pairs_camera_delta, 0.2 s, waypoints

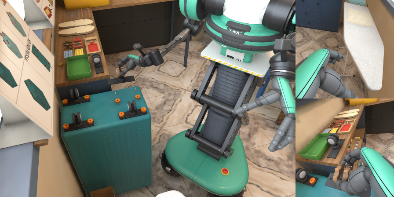R -139 -143 1207, -72 62 29, -28 -65 71, 35, tips 14 21 124, 24 73 125, 6 69 125, -10 43 56, -22 42 51. L 269 73 588, -66 68 32, -51 -71 48, 96, tips 15 12 123, 21 -106 124, 4 -106 125, -13 -107 122, -28 -104 102. Base. Camera 1568, -2 -73 -68

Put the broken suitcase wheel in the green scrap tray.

R: position x=-28 y=-29 z=-38 rotation rx=+0.1 ry=+0.3 rz=-0.3 grip=-14 thumb thumb_x=+4 thumb_y=+26 thumb_z=-7 index index_x=-2 index_y=-16 index_z=-4 middle middle_x=+0 middle_y=-12 middle_z=-4 ring ring_x=+0 ring_y=+0 ring_z=+0 little little_x=+1 little_y=-1 little_z=+0 | L: position x=+0 y=+0 z=+0 | base forward=+0 left=+0 turn_left=+0.0
